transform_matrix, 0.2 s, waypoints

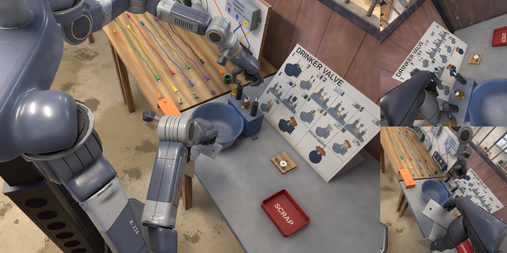R 365 -65 233, 0 0 -100, 71 71 0, 83, tips 15 -2 125, 24 96 126, 6 96 126, -10 43 56, -22 42 51. L 611 180 193, 0 0 -100, -91 42 0, 19, tips 17 -23 107, 17 -70 107, 6 -43 74, -10 -40 66, -21 -39 59. Base. Camera 225 -578 978, 15 61 -78, 97 -24 -1
right matrix: -0.706 0.708 -0.002 0.365 0.708 0.706 0.003 -0.065 0.003 0.001 -1.000 0.233; gripper: 0.083; thumb: 0.015 -0.002 0.125; index: 0.024 0.096 0.126; middle: 0.006 0.096 0.126; ring: -0.010 0.043 0.056; little: -0.022 0.042 0.051
left matrix: -0.422 -0.907 -0.003 0.611 -0.907 0.422 0.004 0.180 -0.003 0.005 -1.000 0.193; gripper: 0.019; thumb: 0.017 -0.023 0.107; index: 0.017 -0.070 0.107; middle: 0.006 -0.043 0.074; ring: -0.010 -0.040 0.066; little: -0.021 -0.039 0.059
base: 0.000 0.000 0.000

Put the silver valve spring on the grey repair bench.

right gripper: 0.068; thumb: 0.016 0.037 0.123; index: 0.023 0.075 0.127; middle: 0.006 0.077 0.124; ring: -0.010 0.044 0.055; little: -0.021 0.041 0.051
left matrix: -0.421 -0.907 0.000 0.617 -0.907 0.421 0.004 0.160 -0.003 0.002 -1.000 0.166
